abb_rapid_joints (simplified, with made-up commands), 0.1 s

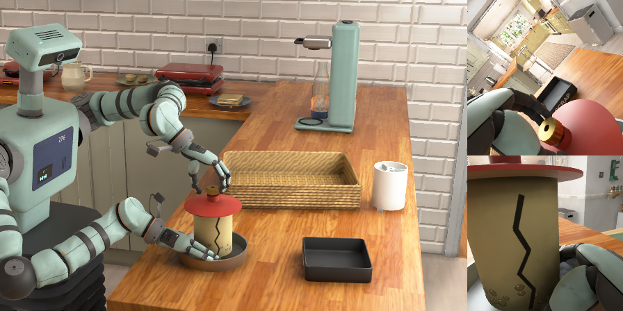R joints 47 45 -43 116 32 -82 143, 576 -106 13, 48 60 -64, 81 -58 8, 81, tips 19 -18 99, 18 98 99, 8 100 99. L joints 115 20 -76 71 92 -103 114, 589 -89 175, 17 2 -99, -98 -10 -17, 45, tips 13 -11 105, 20 -68 105, 5 -68 105. Torso joints 225. Base. Camera 1076 -1400 743, -29 90 -33, 95 31 1
T_ROB_R: MoveAbsJ [47.2,44.6,-43.3,116.1,32.1,-82.0,143.3], v10, fine, tool0;
T_ROB_R: g_MoveTo 80.6;
T_ROB_R: Set_thumb [19.5,-17.7,99.0];
T_ROB_R: Set_index [18.0,97.6,99.0];
T_ROB_R: Set_middle [7.5,100.0,99.4];
T_ROB_L: MoveAbsJ [114.9,20.2,-76.5,71.2,92.0,-102.6,114.3], v10, fine, tool0;
T_ROB_L: g_MoveTo 44.9;
T_ROB_L: Set_thumb [12.5,-10.8,104.5];
T_ROB_L: Set_index [19.8,-68.1,105.1];
T_ROB_L: Set_middle [5.4,-68.4,105.2];
Set_torso [224.6];
Set_base [0.0,0.0,0.0];

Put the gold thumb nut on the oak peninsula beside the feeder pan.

T_ROB_R: MoveAbsJ [47.0,44.6,-43.5,115.7,32.1,-81.3,143.1], v40, fine, tool0;
T_ROB_R: Set_thumb [12.3,-20.0,97.9];
T_ROB_R: Set_index [17.7,97.8,98.9];
T_ROB_R: Set_middle [3.0,97.9,100.5];
T_ROB_L: MoveAbsJ [114.9,18.7,-74.5,65.1,95.9,-102.7,109.3], v300, fine, tool0;
T_ROB_L: g_MoveTo 40.9;
T_ROB_L: Set_thumb [12.5,-12.7,104.5];
T_ROB_L: Set_index [19.8,-67.1,105.1];
T_ROB_L: Set_middle [5.4,-67.5,105.2];
Set_base [0.1,-0.1,0.0];
